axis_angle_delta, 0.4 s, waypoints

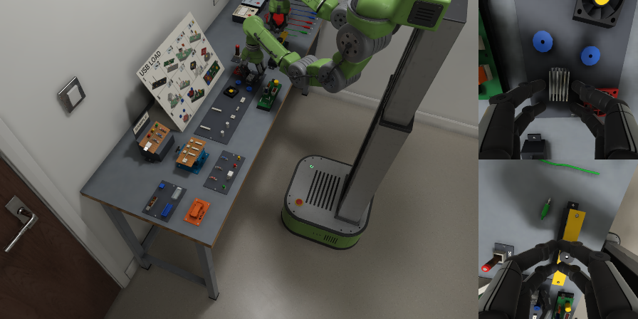R 468 -287 985, 0 0 -100, -97 -22 0, 0, tips 18 -7 146, 18 6 146, -18 5 146, -18 -8 146. L 505 -62 879, 0 0 -100, 100 -7 0, 36, tips 18 26 147, 18 -26 147, -18 -26 147, -18 25 147. Base. Camera 75 1136 1997, 22 -54 -81, -93 -38 -1

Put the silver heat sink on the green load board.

right position: 0.0 0.0 0.0; rotation: -0.06 -0.29 -0.96 0.4; thumb: 0.0 0.2 -0.1; index: 0.0 -0.4 -0.2; middle: 0.0 -0.3 -0.2; ring: 0.0 0.3 -0.1
left position: 0.0 0.0 0.0; gripper: 1.9; thumb: 0.0 -0.9 0.0; index: 0.0 0.9 0.0; middle: 0.0 0.9 0.0; ring: 0.0 -0.7 0.0
base: 0.0 0.0 0.0
